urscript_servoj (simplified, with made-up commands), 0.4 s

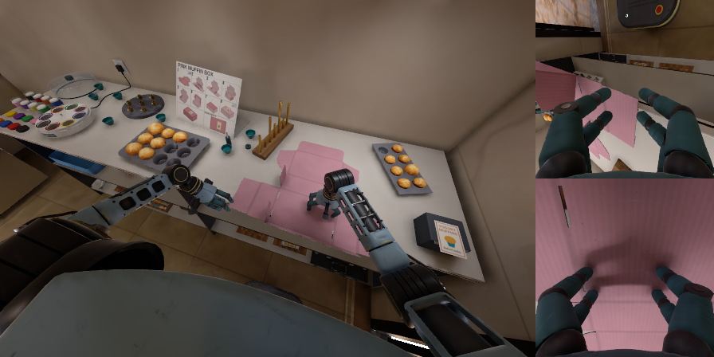R joints 30 7 -41 70 22 -87 -55, 497 -88 17, 6 0 -100, 2 100 0, 82, tips 18 -49 131, 19 49 131, -19 47 131, -19 -47 132. L joints -11 57 -13 99 86 -61 -88, 375 289 46, 12 -54 -83, 4 84 -54, 35, tips 19 26 131, 19 -25 131, -19 -25 131, -19 25 131. Torso joints 883. Base. Head 18 55. Camera 120 25 692, 55 18 -82, 31 -95 0
right: servoj([0.5203, 0.1255, -0.7097, 1.2229, 0.3828, -1.5116, -0.9530])
right: rq_move(68)
right: set_thumb([0.018, -0.049, 0.131])
right: set_index([0.019, 0.049, 0.131])
right: set_middle([-0.019, 0.047, 0.131])
right: set_ring([-0.019, -0.047, 0.132])
left: servoj([-0.1984, 0.9867, -0.2242, 1.7330, 1.4954, -1.0697, -1.5396])
left: rq_move(175)
left: set_thumb([0.019, 0.026, 0.131])
left: set_index([0.019, -0.025, 0.131])
left: set_middle([-0.019, -0.025, 0.131])
left: set_ring([-0.019, 0.025, 0.131])
set_torso([0.883])
set_base([0.000, 0.000, 0.0000])
set_head([0.3150, 0.9593])

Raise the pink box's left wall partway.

right: servoj([0.5157, 0.1248, -0.7145, 1.2152, 0.3757, -1.4974, -0.9507])
right: rq_move(74)
right: set_thumb([0.019, -0.048, 0.131])
right: set_index([0.019, 0.048, 0.131])
right: set_ring([-0.019, -0.047, 0.131])
left: servoj([-0.1918, 0.9844, -0.2300, 1.7236, 1.4886, -1.0699, -1.5414])
left: set_index([0.019, -0.026, 0.132])
left: set_ring([-0.019, 0.025, 0.132])
